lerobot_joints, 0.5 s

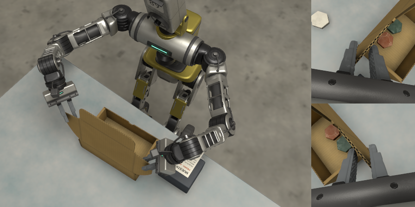R joints 87 30 -45 78 -95 93 -13, 567 -119 209, 35 54 -77, 84 -54 1, 22. L joints 86 34 -37 66 -94 100 -31, 581 210 210, 31 -57 -76, -88 -47 -1, 21. Torso joints 397. Base. Camera 937 395 1403, -43 -20 -88, -49 87 4
{"right_j1.pos": 87.0, "right_j2.pos": 30.1, "right_j3.pos": -45.0, "right_j4.pos": 77.6, "right_j5.pos": -94.7, "right_j6.pos": 92.5, "right_j7.pos": -13.0, "right_grip.pos": 20, "left_j1.pos": 86.1, "left_j2.pos": 33.9, "left_j3.pos": -37.0, "left_j4.pos": 65.7, "left_j5.pos": -93.8, "left_j6.pos": 100.0, "left_j7.pos": -31.4, "left_grip.pos": 19, "t1.pos": 397.5, "forward.pos": 0.0, "left.pos": 0.0, "turn_left.pos": 0.0}

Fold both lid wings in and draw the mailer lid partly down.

{"right_j1.pos": 88.3, "right_j2.pos": 31.2, "right_j3.pos": -49.5, "right_j4.pos": 91.6, "right_j5.pos": -106.4, "right_j6.pos": 92.0, "right_j7.pos": 18.2, "right_grip.pos": 14, "left_j1.pos": 82.9, "left_j2.pos": 38.3, "left_j3.pos": -38.7, "left_j4.pos": 85.6, "left_j5.pos": -102.4, "left_j6.pos": 95.4, "left_j7.pos": -1.2, "left_grip.pos": 14, "t1.pos": 394.7, "forward.pos": -0.1, "left.pos": 0.0, "turn_left.pos": 0.0}
